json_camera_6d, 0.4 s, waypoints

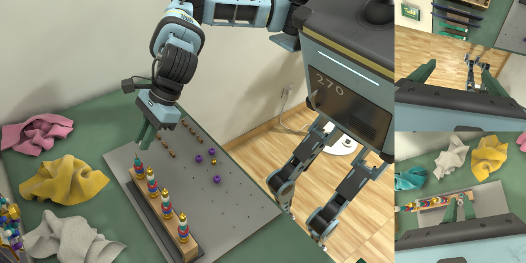R -132 25 731, -43 81 40, -56 -59 58, 16. L 390 93 456, 0 70 72, -57 -59 57, 110. Base. Camera 743, 0 -70 -72
{"right": {"position": [-0.132, 0.025, 0.731], "rotation": [-0.707, -0.021, -0.707, -0.563, -0.588, 0.581], "gripper": 0.016}, "left": {"position": [0.390, 0.093, 0.456], "rotation": [-0.824, 0.404, -0.396, -0.566, -0.591, 0.575], "gripper": 0.110}, "base": [0.000, 0.000, 0.000]}

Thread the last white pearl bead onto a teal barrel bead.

{"right": {"position": [-0.134, 0.026, 0.730], "rotation": [-0.707, -0.024, -0.707, -0.561, -0.590, 0.581], "gripper": 0.006}, "left": {"position": [0.390, 0.093, 0.456], "rotation": [-0.824, 0.405, -0.397, -0.566, -0.590, 0.575], "gripper": 0.110}, "base": [0.000, -0.001, -0.001]}
